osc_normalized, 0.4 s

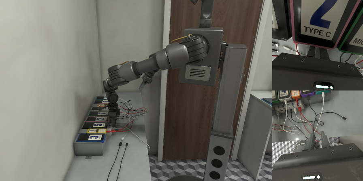R 506 -227 986, 44 25 -86, 50 -87 0, 22. L 548 146 838, -2 -1 -100, 41 -91 0, 15. Base. Camera -43 1133 1502, 37 -86 -34, -92 -40 0

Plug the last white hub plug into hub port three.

[0.000, 0.000, 0.000, 0.000, 0.000, 0.000, 0.60, -0.051, -0.021, 0.000, 0.000, 0.000, 0.000, 1.00, 0.000, 0.000, 0.000]
